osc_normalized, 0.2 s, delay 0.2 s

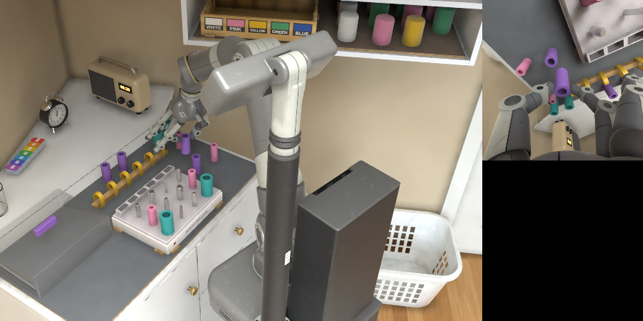R 657 -156 951, 22 0 -98, 25 97 6, 25, tips 0 -26 176, 30 112 167, 0 22 177, -30 111 168. Base. Camera -505 680 1986, 57 -53 -62, -68 -74 1

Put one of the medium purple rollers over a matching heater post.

[-0.165, 0.196, 0.056, 0.000, 0.000, 0.000, 0.87, 0.000, 0.000, 0.000, 0.000, -0.016, 0.009, 0.000, 0.000, 0.000, 0.000, -0.032, 0.019, 0.000, 0.000, 0.000]
